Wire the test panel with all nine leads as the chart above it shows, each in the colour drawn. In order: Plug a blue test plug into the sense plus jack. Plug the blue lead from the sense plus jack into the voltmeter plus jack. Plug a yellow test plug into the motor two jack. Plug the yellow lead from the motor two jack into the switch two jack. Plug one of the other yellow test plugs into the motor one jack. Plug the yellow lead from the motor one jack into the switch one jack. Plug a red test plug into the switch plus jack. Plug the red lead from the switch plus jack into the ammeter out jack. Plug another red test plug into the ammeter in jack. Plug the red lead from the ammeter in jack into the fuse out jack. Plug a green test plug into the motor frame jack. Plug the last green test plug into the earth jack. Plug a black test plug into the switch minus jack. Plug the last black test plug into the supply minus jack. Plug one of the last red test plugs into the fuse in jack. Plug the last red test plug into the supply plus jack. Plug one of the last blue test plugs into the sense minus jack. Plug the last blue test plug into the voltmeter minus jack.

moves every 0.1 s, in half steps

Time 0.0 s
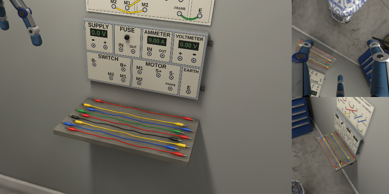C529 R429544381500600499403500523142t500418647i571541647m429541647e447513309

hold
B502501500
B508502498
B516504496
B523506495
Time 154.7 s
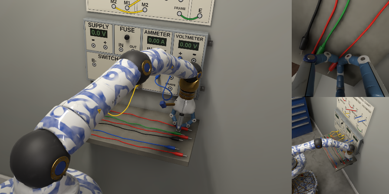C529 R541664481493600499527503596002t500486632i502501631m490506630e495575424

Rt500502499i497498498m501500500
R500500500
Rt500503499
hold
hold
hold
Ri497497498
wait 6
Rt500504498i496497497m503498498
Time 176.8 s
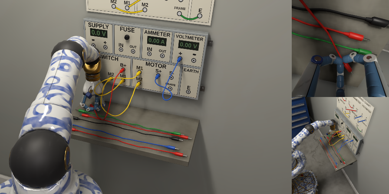C529 R451664509504600495416506553001t500498631i511507631m490506630e448574435

hold
Ri497497498
R500502500
hold
hold
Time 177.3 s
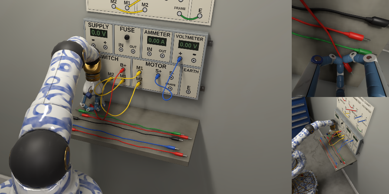C529 R451664509504600495416506553002t500498632i511507632m490506631e448574435

Rt500503498i496497498m502499499
R500500500t500504498i495496497m503498499
R500494500t500504497i494496496m504498498
R498486496t500505497i493495496m505498497
R487478487502502499500
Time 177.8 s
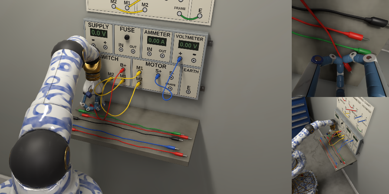C529 R451663509504600495416506553002t500498632i511507632m490506631e448573435

R474472475504502500500t500503498i495496497m502499499
R461470452506504499500i496497498m501499500
R456474430508506498500m502499499e461402448
R457476410510508497500t500504497i495496496m503498498e460396433
R467474398510510497500i494496496m504498498e470400426
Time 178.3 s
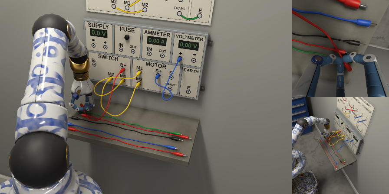C529 R442656495505600502418503557002t500498633i511507633m490506631e440551424

R485472394509512500500t500505496i493495495m505497497e481408422
R502468396509514500500t500506496i492495495
R525462407509516500500i492494494m506497496
R548456421508518498500
R568450435507520501500t500506495i492494494
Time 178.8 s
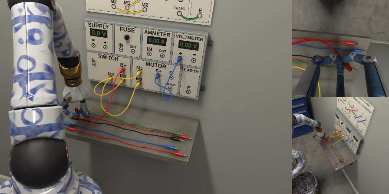C529 R445647471506599512426497567001t500499632i511507633m491506631e440530403

R582446444507520501500
R589442449507522501500
R589440454507522501500
R588436461505524502500
R588430470505524502500
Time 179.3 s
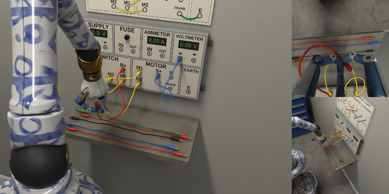C529 R466632458507598518441490580001t500499632i511507633m491506631e449519384

R589424481505524502500
R588422488506526504500
R587420490506526504500
R585422491506526504500
R582428499508524503500
